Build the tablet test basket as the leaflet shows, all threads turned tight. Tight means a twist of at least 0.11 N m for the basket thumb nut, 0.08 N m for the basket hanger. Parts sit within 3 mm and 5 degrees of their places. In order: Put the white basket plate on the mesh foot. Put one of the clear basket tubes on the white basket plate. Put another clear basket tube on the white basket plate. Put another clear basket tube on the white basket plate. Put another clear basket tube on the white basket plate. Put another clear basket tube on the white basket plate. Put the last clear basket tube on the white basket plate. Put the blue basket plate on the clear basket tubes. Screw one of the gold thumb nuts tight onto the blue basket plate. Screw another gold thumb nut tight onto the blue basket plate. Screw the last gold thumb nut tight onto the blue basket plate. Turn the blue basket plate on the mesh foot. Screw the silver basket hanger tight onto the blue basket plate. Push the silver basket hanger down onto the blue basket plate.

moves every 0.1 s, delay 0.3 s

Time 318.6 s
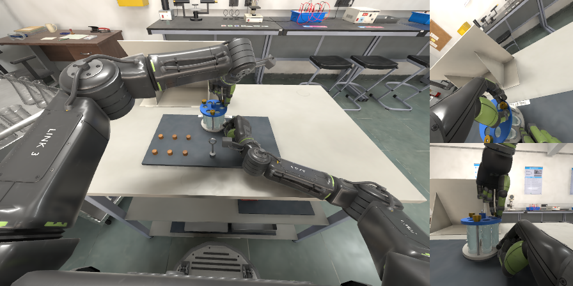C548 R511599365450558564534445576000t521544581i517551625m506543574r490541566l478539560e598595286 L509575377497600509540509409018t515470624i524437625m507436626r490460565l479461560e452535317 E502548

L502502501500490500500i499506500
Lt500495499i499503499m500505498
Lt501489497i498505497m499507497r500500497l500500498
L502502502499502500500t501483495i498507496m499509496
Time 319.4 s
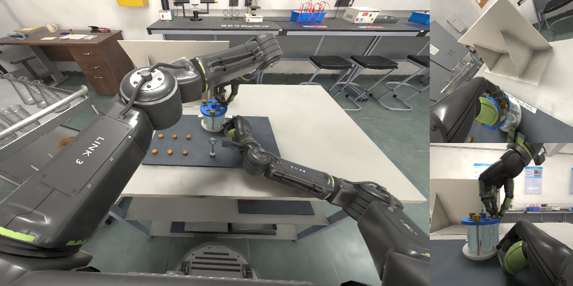C548 R511599364450558564534445576000t521544581i517550625m506543574r490541566l478539560e598595286 L509575377493600506581509442008t515467624i524444625m506442625r490460564l479461558e473536313 E502548

L500501502499550500500r500500497l500500498
L500501502499555500500t500487496i498507497m500507497l500500498
L499501502499557499500t500485495i498508497m500508497r500499497l500499498
L499501502500553499500t500484495i498509497l500499498e454513496
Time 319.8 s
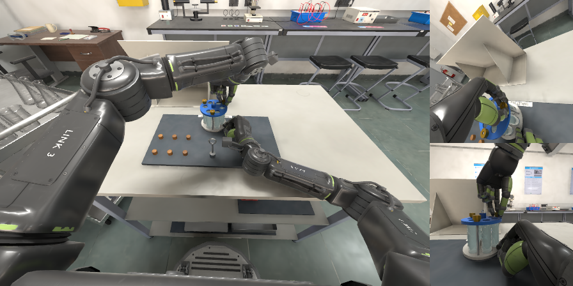C548 R511599365450558564534445576000t521544581i517550625m506543574r490541566l478539560e598595286 L509576377496600509545509411008t515467624i524445625m506442625r491460561l479460556e454534317 E502548

L499501503500548499500t500485495m499509496l500499498e469509496
L499501503500544499500i498510496r499499499
L499502504499542499500r499499499l500499499
L499502505499541500500
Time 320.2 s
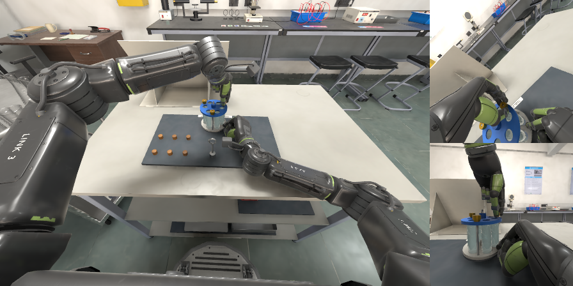C548 R511599364450558564534445576000t521544581i517550625m506543574r490541566l478539560e598595286 L509576376503600508467509406008t516466624i524444626m506442625r491459558l479460553e431538317 E502548

L499502505499540500500t500492498i498506498m500506498
Ri499502500 L499501505500539500500t500499500i500501500m500501500l500501500
Ri499502500 L499502505499539500500t500502500i500498500m500498500
L500503504499532500500t500504500i500497500m500496500
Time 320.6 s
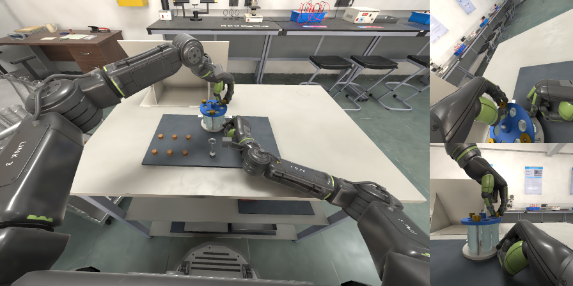C548 R511599364450558564534445576000t521544581i517550625m506543574r490541566l478539560e598595286 L509576376507600505418509444007t515466624i524444625m505442625r490458556l478459551e427545317 E502548

L501503503499517499500t499505499i499497499m500495499
L501502502499505500500t500503500m500496500
Lt499500500
Lt500499500
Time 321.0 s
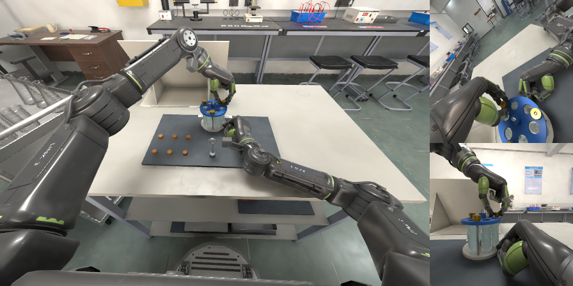C548 R511599364449558564534445576000t521544581i517550625m506543574r490541566l478539560e598595286 L508576377509600501401509494013t516468624i525440626m505440626r490458556l478459552e441548319 E502548

L502501503500493500500
L502501503500478500500t500499500
L501501502500467501500i500497500r500500502l501501502
Ri499502500 L502501501500462500500t500501501r500502506l501501505
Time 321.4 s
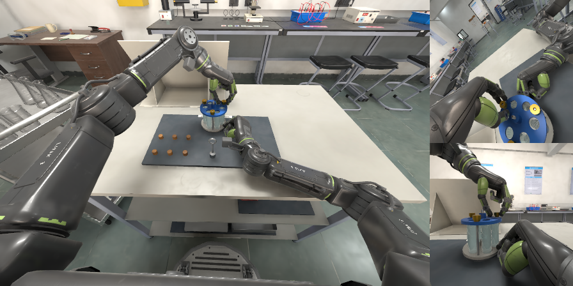C548 R511599364450558564534445576000t521544581i517551625m506543574r490541566l478539560e598595286 L508576376509600500400509499018t515470624i524438625m505436625r490458556l478459551e442548319 E502548

Ri499502500 L503501501500460499500e475485494
Ri499502500 L503501501499459499500m501499500r500501503
Ri499502500 L503501501499458500500r500500502l500500502
L503501502499456500500r500500502
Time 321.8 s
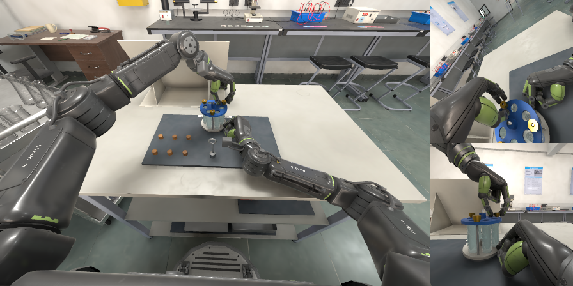C548 R511599364450558564534445576000t521544581i517551625m506543574r490541566l478539560e598595286 L508576376507600505410508458019t515470624i524436625m505436626r490459559l478460554e430548318 E502548

L503501502500453500500r500500502l500500502
L503501502500449500500r500500502
L503501503500445500500r500500502
L503501504500443500500l501500501
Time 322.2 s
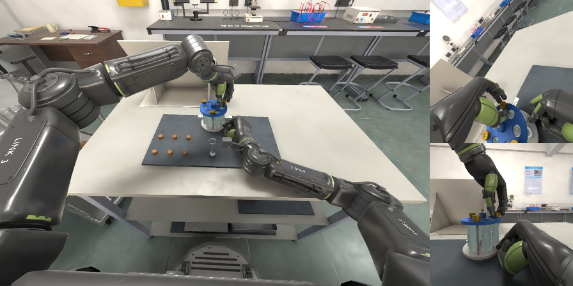C548 R511599364449558564534445576000t521544581i517551625m506543574r490541566l478539560e598595286 L509576376504600508451509413020t515471625i524435625m506435626r490460563l478461557e428539316 E502548

L503501503499445500500t502493500i500505500m500506500
L504501502499452500500t504493500
L504502502499460501500t504493500i500506500m500506500
L502502503499466501500t502500500i500506500m500506500
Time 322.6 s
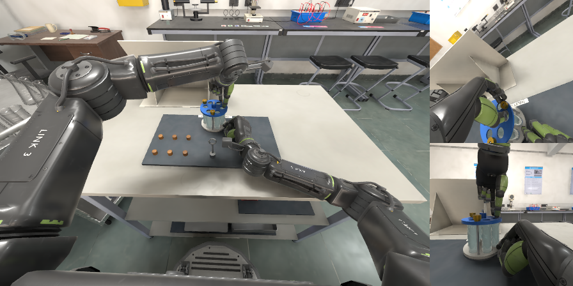C548 R511599364450558564534445576000t521544581i517551625m506543574r490541566l478539560e598595286 L509576376498600509527509404022t511472625i524435625m506435626r490460565l478461559e447535318 E502548

Ri499501500 L501502502499480500500i500506500m500501500
L501503502500493500500t502493498i499502499m500503498
Ri499500499 Lt502485496i498504498m499505497r500499498l500500498
Lt502484495m499506497r500500497
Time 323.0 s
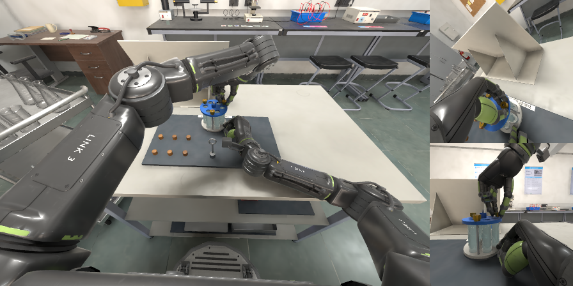C548 R511599364449558564534445576000t521544581i517551625m506543574r490541566l478539560e598595286 L509576377493600506578509437012t513468625i524441626m507441626r490460566l479461559e471537314 E502548

L501501503499504500500i499506498l501500497e495495501
Ri500500499 L501501503499517500500r500500497
L500501503500529500500t503487496i499508497r500500497l501500498
L500501502500536500500t502484495i498509497m500507497l500500498
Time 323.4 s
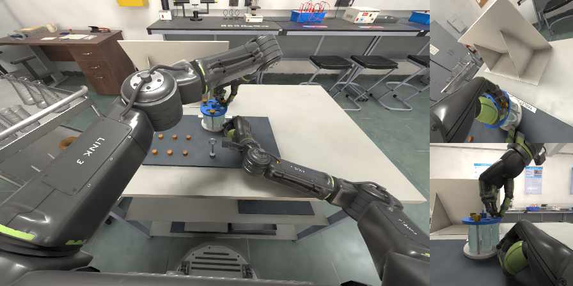C548 R511599364450558564534445576000t521544581i517551625m506543574r490541566l478539560e598595286 L509576376493600506581509442009t513466624i524441626m506442625r490460564l479461558e473538313 E502548

L500501502500545500500t502482494i498510496m500507497r500500497l500500498e442496507
L500501502499553499500l500500498
L500501502499556499500t501484495i498509497r500499497l500499498
L500501502500556500500t501483494i497510496l500499498e447511497
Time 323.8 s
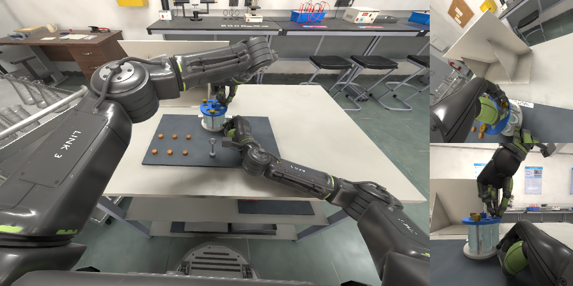C548 R511599365450558564534445576000t521544581i517551625m506543574r490541566l478539560e598595286 L509576376495600508556509417008t515465624i524441626m506443625r490460561l479461555e459535317 E502548

L500501503500552500500e459509495
L500501503500547499500r500499499l500499499
L500501503499543499500i498512496l500499499
L499501503499542499500
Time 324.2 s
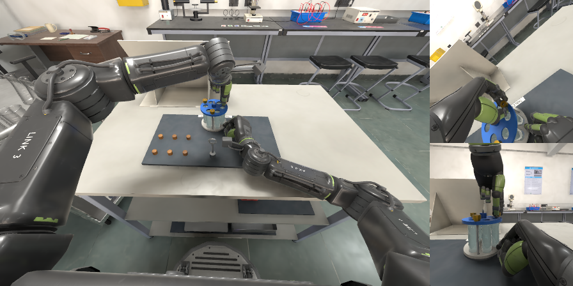C548 R511599365450558564534445576000t521544581i517551625m506543574r490541566l478539560e598595286 L509576376501600509480509402008t515465624i524440626m506443625r490459558l479460552e434537317 E502548

L500501503500541499500t500485495i498511496
L500501503500540500500t500493498i499505499m500503499
L500501503499540501500t500501500i499500500m500499500
L500502503499539500500t500503500i500498500m500498500
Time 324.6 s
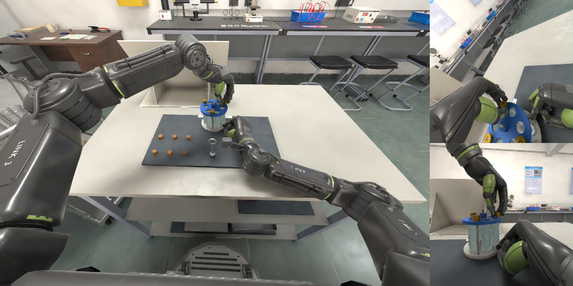C548 R511599364450558564534445576000t521544581i517550625m506543574r490541566l478539560e598595286 L509576376506600506424509436008t515464624i524440626m506442625r490459557l478459551e427544316 E502548

L501502502500528499500t500505500i499496499m500496499
Ri499501500 Lt500505500i500496499m500495499r500501502l500501502
L500502502500503501500t500505500i500498499m500495499r500503503l500501503
L500502503m501496500r500501506l501503504
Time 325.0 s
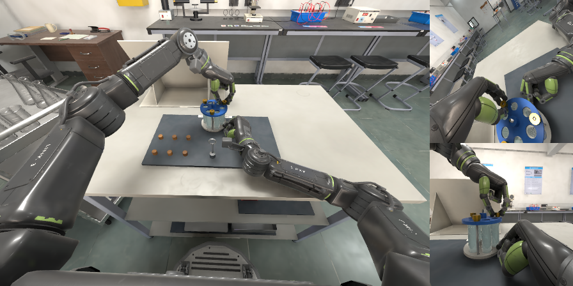C548 R511599364450558564534445576000t521544581i517550625m506543574r490541566l478539560e598595286 L508576376509600501401509488011t515466624i524438626m506440626r490459557l478459551e439549319 E502548

Lt501504500i500501500m501499500r500500504l501501505
L501502503500499500500t501503501r500500503
L501502503500488500500r500500502l500500503e481499499
L502502503500473501500r500500502
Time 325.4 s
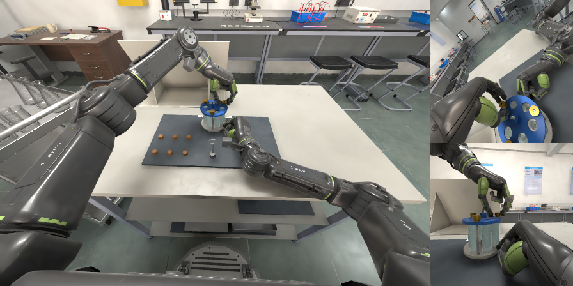C548 R511599364450558564534445576000t521544581i517550625m506543574r490541566l478539560e598595286 L508576376509600500400509500020t515470624i524435625m506435625r490461560l478460554e443548319 E502548

L503502503500463501500l500500502
L505502502500461500500r500500502
L504502501500460499500
L503502501500460499500
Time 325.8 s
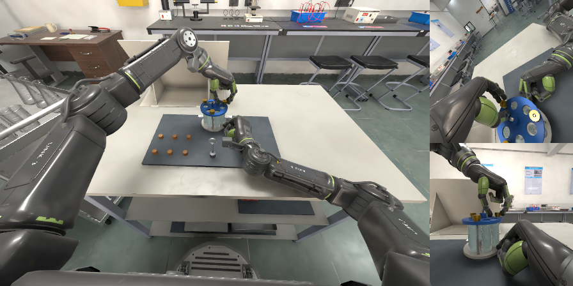C548 R511599365450558564534445576000t521544581i517550625m506543574r490541566l478539560e598595286 L509575377508600502402508481021t515472624i524435625m507435625r491460564l479461558e436547319 E502548

Ri499502500 L503502502499458499500t501500500e503490500
L503501503499455500500e514500503
L503501503500452500500
L503500503500447500500t500499500m500501501
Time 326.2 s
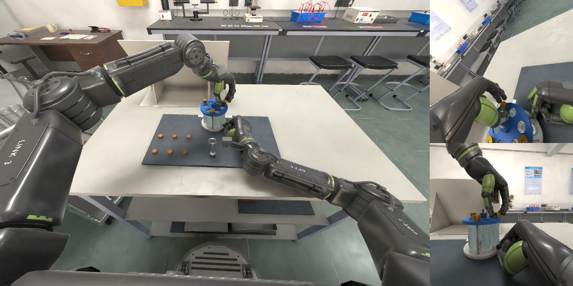C548 R511599365450558564534445576000t521544581i517550625m506543574r490541566l478539560e598595286 L509576376506600507429509430022t515472625i524435625m507435625r491460566l479461560e427541317 E502548

L503500503500444500500e553485503
L503501502499443501500e563486499
L504501502499447501500t503493500i500504500m500506500
L504500503500455501500
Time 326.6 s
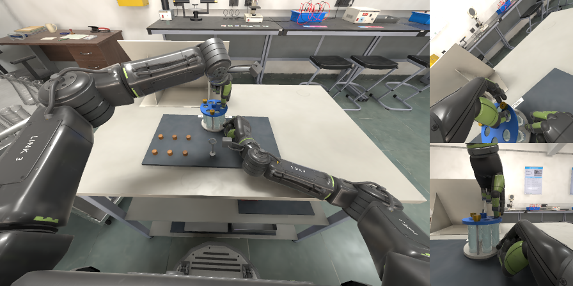C548 R511599364450558564534445576000t521544581i517551625m506543574r490541566l478539560e598595286 L509576377501600509491509401022t515472625i524435625m507435625r491460566l479461560e437540318 E502548

L503502503500462501500t504494500i500505500m500506499
L503502503499469500500t505493500i500505500m500506500
Ri500499499 L503502502499483500500t506493500i500505500m500505500
L502502502499494500500t507493500i500505500m500505500
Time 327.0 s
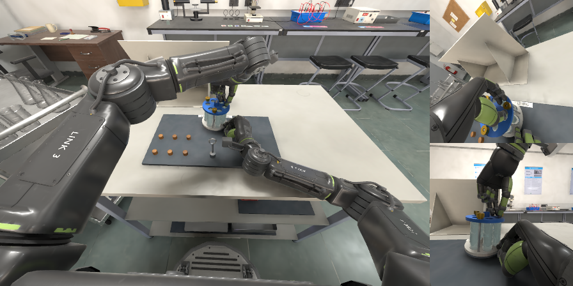C548 R511599365450558564534445576000t521544581i517552626m506543574r490541566l478539560e598595286 L509576377495600508562509422015t510469625i524438625m507440626r491460566l479461560e462537317 E502548

Lt506497499i499501499m500501499
Ri500499499 Lt507490497i498505498m499503498r499499499l500500499
L502502503499505499500t507484495i498508497m499505497r500500497l500500497
L502502503499519499500t507481494i498510497m499507497r500500497l501500497
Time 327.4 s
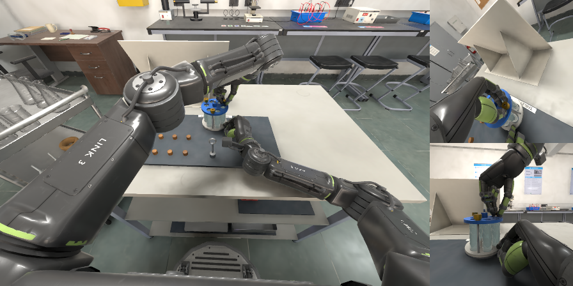C548 R511599365450558564534445576000t521544581i517552626m506543574r490541566l478539560e598595286 L509575377492600506581510442006t509465625i525442626m507446626r491460566l479461560e474538313 E502548

Ri500498499 L502502503499530499500i498511496m500504498r500500497
Ri500498499 L501502502499537500500t507484495m500504498r500500497l501499498
Ri500498499 L501501502499545500500r500500497l500500498e443498507
Ri500498499 L500501502498553499500r500500497l500500498
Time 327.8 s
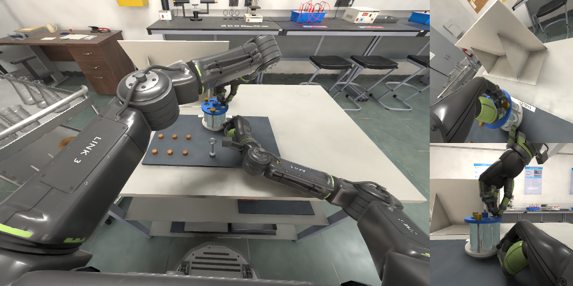C548 R511599365450558564534445576000t521544581i517552626m506543574r490541566l478539560e598595286 L510576377493600507574510433001t509462624i524441626m506450623r490460563l479461557e469538315 E502548

Ri500498499 L500501501498557499500i498511496r500500497l500500498e440506500
Ri500498499 L500501501499556500500
L500501501499551500500i497513495r500499498l500499498e461510495
L499502501499546499500
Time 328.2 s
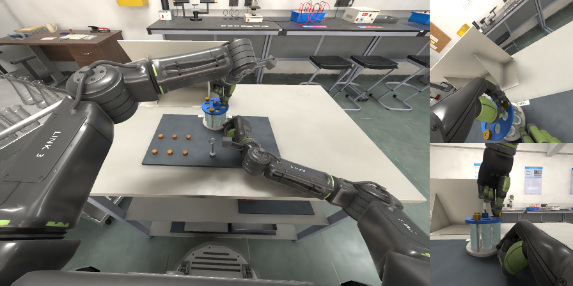C548 R511599365450558564534445576000t521544581i517551625m506543574r490541566l478539560e598595286 L509576377498600509518509402001t510461624i524441626m506450623r490460560l479460555e445538318 E502548

Ri499501500 L499502502499544499500
L499502503499543500500t504487496i498516495r499499499l500499499
L499503503499542500500t503489496i498514495
Ri499502500 L499503503498541500500t501496498i499506498m500502499r500499500
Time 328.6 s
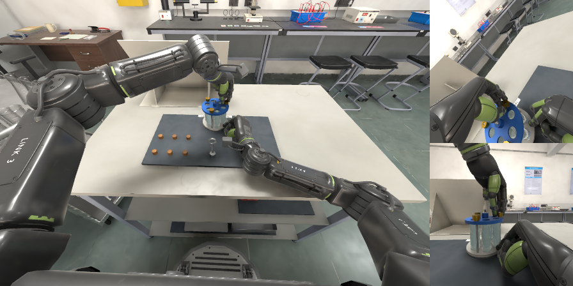C548 R511599364450558564534445576000t521544581i517549625m506543574r490541566l478539560e598595286 L509575376504600508446509416001t511460624i524439626m506450623r491460558l479459553e429542317 E502548

L498504503498540500500t500501500i499499500m500499500r501501501l500501501
Ri499503500 L499503503499538500500t501503500i499497500m500497500
Ri499504500 L500503502499526500500t501506500i499497499m500495500
L501502501498512500500t502510501i499496499m500488501r500500502l501501502
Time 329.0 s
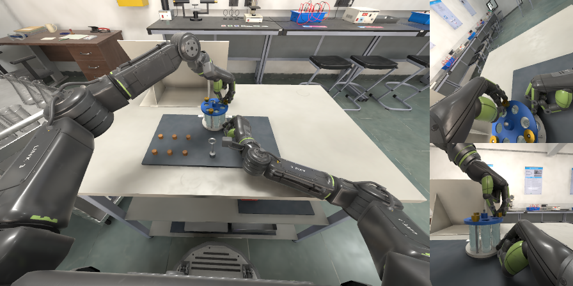C548 R511599365449558564534445576000t521544581i517548625m506543574r490541566l478539560e598595286 L509575377508600504408509462001t510460623i525438626m506449624r490459557l478458552e432549318 E502548

Ri499504501 Lt503508501i499498498m500486502r499501502l501501504
Ri499505501 L502502501i500500498m500486502r499499505
Lt503503500i500502498m500490501r500500504l500500503
L502502501499499500500i500502500m500499500l500500503
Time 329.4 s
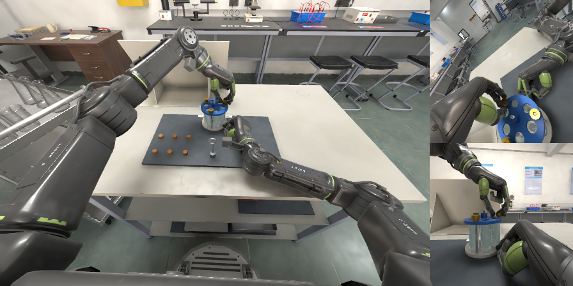C548 R511599365449558564534445576000t521544581i517549625m506543574r490541566l478539560e598595286 L508575377509600501400509498012t512465623i524431626m506445623r491460558l478460553e443549319 E502548

Ri498505501 L503502501499488500500t504503501m500503500r500500502l500500502e480499499
Ri498505501 L505502501499474500500t503502501i500502501m500505500r500500502l500500502
Ri498506501 L506502500499466500500i500504501
L506502499500462500500i500503500r500500502
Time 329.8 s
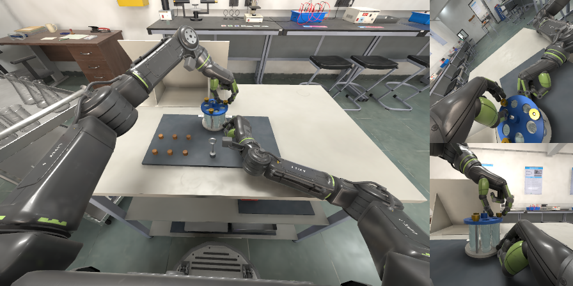C548 R511599364449558564534445576000t521544581i517549625m506543574r490541566l478539560e598595286 L509575377509600501400509498024t514470624i524431624m506431625r491460563l479461558e443549319 E502548

L504502500500460500500
L503502501499458499500
L503501502499457499500t501500500e502485499
Ri498506501 L504501502500457500500
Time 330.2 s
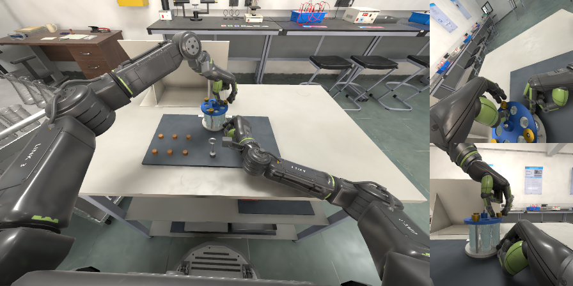C548 R511599364449558564534445576000t521544581i517550625m506543574r490541566l478539560e598595286 L510575376507600505411508454021t516472625i523435626m506435625r491460565l478461559e430547318 E502548

L504501502500454500500t499499500
L503501503500449500500
L503500503499444500500
L504501503499442500500e564490500
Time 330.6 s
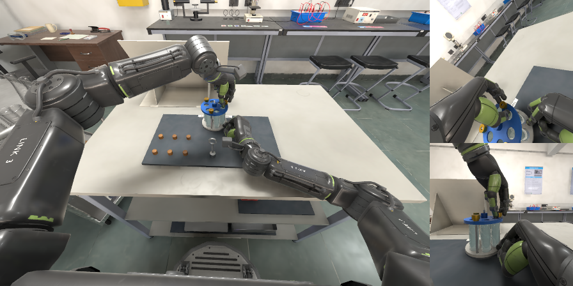C548 R511599364449558564534445577000t521544581i517550625m506543574r490541566l478539560e598595286 L510576376504600508455509411021t517472625i523435625m506436625r491460566l478461559e430540317 E502548

L505501502500447501500t503494500i500504500m500504500e564494495
L505501502500456501500e558501492
Ri499503500 L503502502499461500500t503495500i500504500m500504500e555508490
Ri499502500 L502502503499468500500t501500500i500505500m500504500
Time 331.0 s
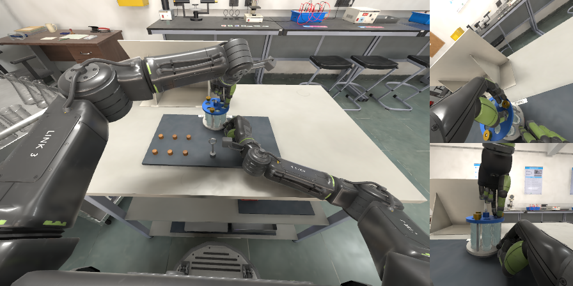C548 R511599364450558564534445576000t521544581i516552626m506543574r490541566l478539560e598595286 L510576376498600508531509405020t511471624i523435625m506436625r490460566l478461559e450536318 E502548

Ri499502500 L502503502499482501500i500505500m500504500
L502502502499494501500i500499500m500504500
Ri499501500 Lm500505500
L502502503
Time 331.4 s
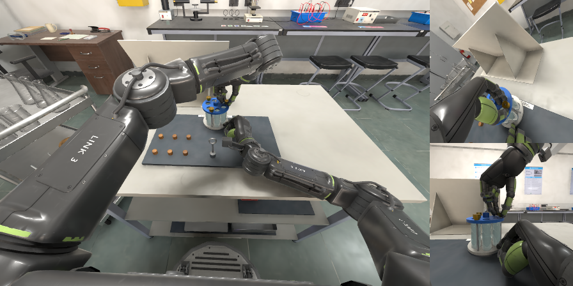C548 R511599365450558564534445576000t521544581i516552626m506543574r490541566l478539560e598595286 L511575376494600506578509438012t514467625i524440626m506440625r490460566l478461560e473537314 E502548

L502502503500505500500m500505500
Ri499500499 L501501504500518500500t501494499i500503499m500501499
L500501503500529500500t502488497i499507498m500503498r500500498l501500498
Ri500500499 L500501502500536500500t501487496i499507498r500500497
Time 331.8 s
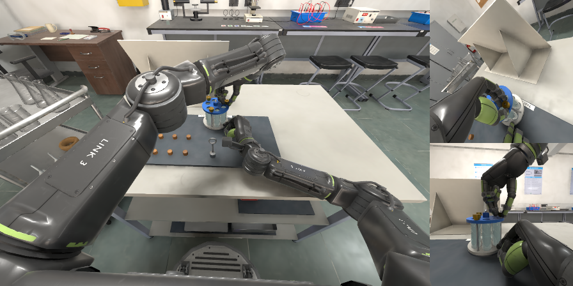C548 R511599365450558564534445576000t521544581i516552626m506543574r490541566l478539560e598595287 L511575376493600505581509442010t514468625i524438626m506446625r490460566l478461560e476538313 E502548

L500502503499544500500t501486496i499508498m500503498l501500497e443497508
L499501503499552500500t501486495i498510497m500503498r500500497
L499501502499555499500t502485494i498511496m500503498r500500497l500500498
Ri500499499 L499501502499555499500t502486495l500500498e446511497
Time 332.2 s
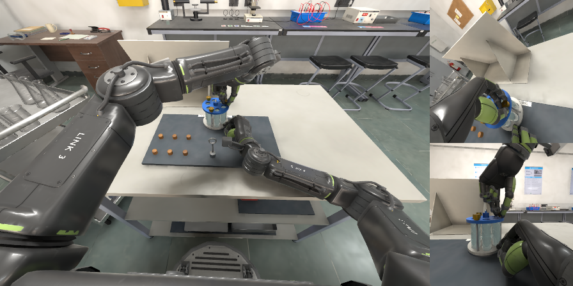C548 R511599365450558564534445576000t521544581i517552626m506543574r490541566l478539560e598595287 L511575376495600508555510417006t515465624i524439626m506449624r491460565l479460558e460537317 E502548

L499501503500552499500t502486495i498514495m500503499r499500497l500500498e457510495
L499501503500547499500t501488496i497515495l500499498
L499501503499544500500m500502500r500500497l500499498e485513498
L499501503499543500500
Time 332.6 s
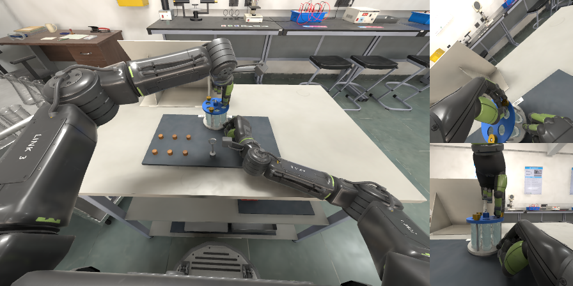C548 R511599364450558564534445576000t521544581i517551625m506543574r490541566l478539560e598595286 L510576376501600509479509403003t515462623i524437626m506450622r491460561l479460555e435540318 E502548

L499502503499542499500t502489496i498513496m500501500r500499498l500500498
L499503504499541500500t501495499i499506499m500500499r499500500l500500499
Ri499501500 L499503504499540500500t500501500i500500499r500500501l500500501
L499503503499538500500t500503500i500498500m500498500
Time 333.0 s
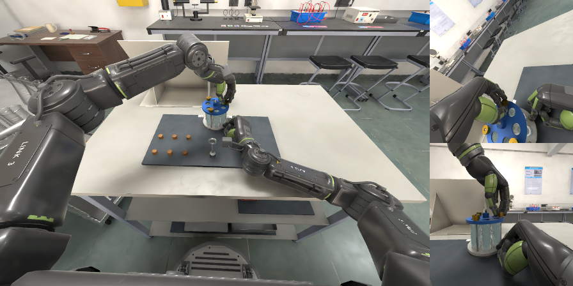C548 R511599364449558564534445576000t521544581i517550625m506543574r490541566l478539560e598595286 L510575376506600506423509436002t515461623i524436626m506451623r490460558l479459553e428545317 E502548

Ri499502500 L500504502498526500500t500506500i500498499m500496500r500500501
L501504501498512500500t500507500i499499499m500487501r500500502l500500502
Ri499503500 Lt500506501i499501499m500484502r500500504
Ri499503500 L501503501t500504501i499503499m500483503
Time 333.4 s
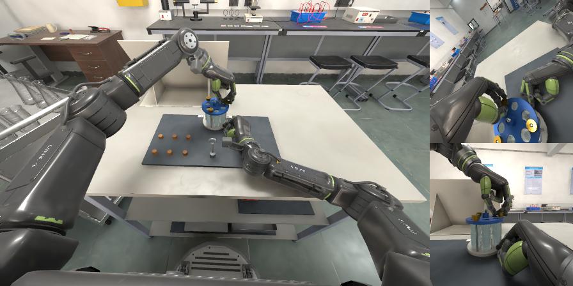C548 R511599364449558564534445576000t521544581i517549625m506543574r490541566l478539560e598595286 L509575377509600502401509489006t515462623i524431627m506450623r490460559l478459553e439549319 E502548

Lt500505501i499505498m500486503l500500502
Ri499503500 Li499505498m500491502r500500502
Ri499503500 L501503502499499501500t501505501m500500501r500500502
Ri499504500 L503503502499487501500t502504501m500505500r500500502l500500502
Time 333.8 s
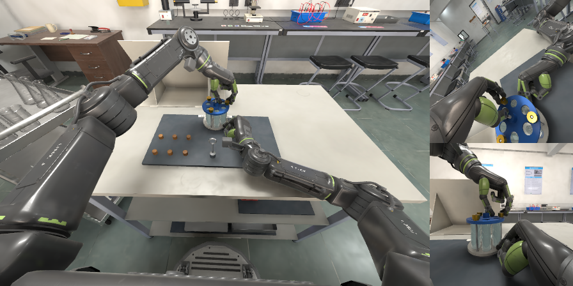C548 R511599364449558564534445576000t521544581i517549625m506543574r490541566l478539560e598595286 L509575377510600501400510499020t514468624i524429626m506436624r490460562l478459555e443549319 E502548

L506502501499471501500t503504502i500503500m500507500r500500502l501501503e466499496
L508502500499462500500t503504501
L507503500499460499500t503503501
Ri499504500 L505503501499459499500t501500500i500502501
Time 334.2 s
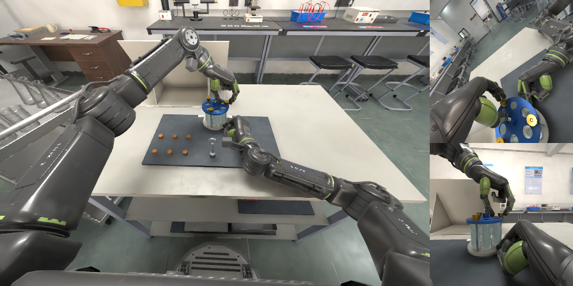C548 R511599364449558564534445576000t521544581i517550625m506543574r490541566l478539560e598595286 L510575376509600502401509492024t513470624i523432624m506431626r490460564l478460557e440549319 E502548

L503502501499458500500
L503502501499457500500
Ri499504500 L503501503500456500500t500498500
Ri499504501 L504501503500453500500
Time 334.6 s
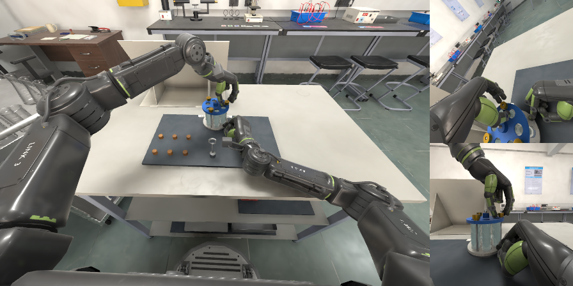C548 R511599364449558564534445576000t521544581i517550625m506543574r490541566l478539560e598595286 L511576376507600506421509439023t516473625i523435625m506435626r490460566l479461559e429545317 E502548

L504501503500448500500t500498500
Ri499504500 L504501503500444500500t502499500
Ri499505501 L504501503499443500500t504497500i501502500m500502500
L504502502499448500500t504492500i501505500m500506500
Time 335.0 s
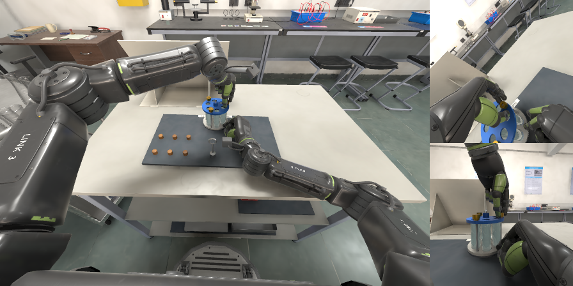C548 R511599364449558564534445576000t521544581i517550625m506543574r490541566l478539560e598595286 L512576376502600509474509404021t513472625i523436626m506435626r490460566l479461559e435537317 E502548

Ri499504500 L504502502499457501500i500506500e558501490
Ri499503500 L503503503499463501500t502500500i500506500m500506500e555503487
Ri499502500 L502503502499470501500i499501499m500506499
L501503501499484501500m500506499
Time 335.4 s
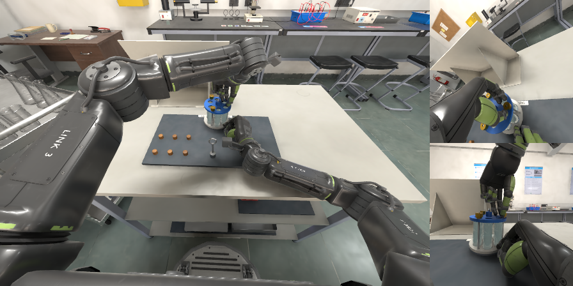C548 R511599364450558564534445576000t521544581i516552626m506543574r490541566l478539560e598595286 L512575376496600508551509414015t513468625i524438626m506437626r490460566l479461559e459536317 E502548

Lt501494499i499504499m500501499
Ri499501500 L501501502500500500500t501488497i499508498m500503498r500499499l500500499
Lt502485496i499510498m500504498r500500497l500500497
L501501503m500505498
